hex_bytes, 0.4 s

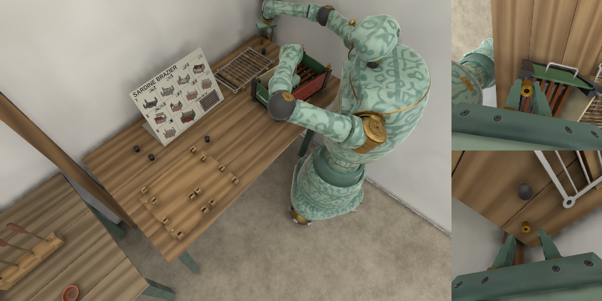R 191 1029 1441, -8 97 25, -96 -1 -27, 44. L 227 913 859, 0 100 0, -62 0 79, 21. Base. Camera 1912, -3 85 52, 100 4 0

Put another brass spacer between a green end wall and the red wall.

80080080080080080099C8017F9906800800800FFF800800800
